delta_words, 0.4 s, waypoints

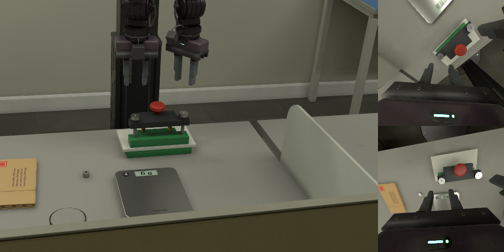R -100 684 1580, 0 100 0, 98 0 19, 37. L 35 684 1617, 0 100 0, -82 0 57, 37. Base. Camera 917, 3 46 89, 100 -7 0

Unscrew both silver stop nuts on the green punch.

R right 1 down 70 away 1 cw 9 L right 1 down 74 away 1 cw 4 B500500500
